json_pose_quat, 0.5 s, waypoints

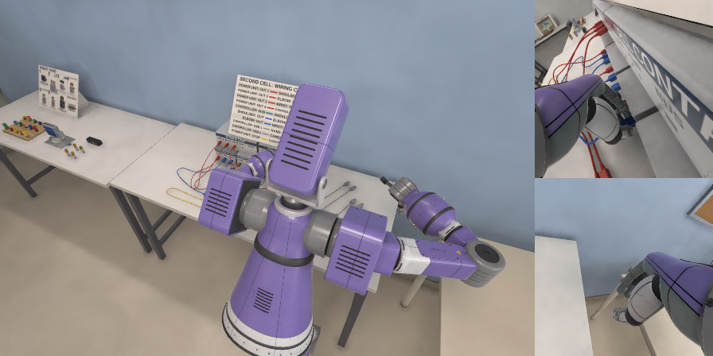R 467 -307 192, 7 6 -100, 78 -62 2, 25, tips 15 27 124, 24 67 125, 7 66 125, -10 41 66. L 576 341 40, 14 0 -99, 1 -100 0, 9, tips 15 -34 124, 23 -58 125, 6 -59 125, -10 -43 56. Base. Camera -441 -194 1113, 64 34 -69, 44 -90 -3
{"right": {"position": [0.467, -0.307, 0.192], "rotation": [0.011, -0.899, -0.435, -0.046], "gripper": 0.025, "thumb": [0.015, 0.027, 0.124], "index": [0.024, 0.067, 0.125], "middle": [0.007, 0.066, 0.125], "ring": [-0.010, 0.041, 0.066]}, "left": {"position": [0.576, 0.341, 0.040], "rotation": [0.000, 0.998, 0.004, 0.068], "gripper": 0.009, "thumb": [0.015, -0.034, 0.124], "index": [0.023, -0.058, 0.125], "middle": [0.006, -0.059, 0.125], "ring": [-0.010, -0.043, 0.056]}, "base": [0.000, 0.000, 0.000]}

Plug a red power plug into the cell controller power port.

{"right": {"gripper": 0.026, "thumb": [0.015, 0.026, 0.124], "index": [0.024, 0.066, 0.125]}, "left": {"position": [0.586, 0.338, 0.041], "rotation": [0.000, 0.998, 0.005, 0.068], "gripper": 0.000, "thumb": [0.019, -0.066, 0.109], "index": [0.020, -0.043, 0.119], "middle": [0.005, -0.044, 0.118], "ring": [-0.010, -0.042, 0.057]}}
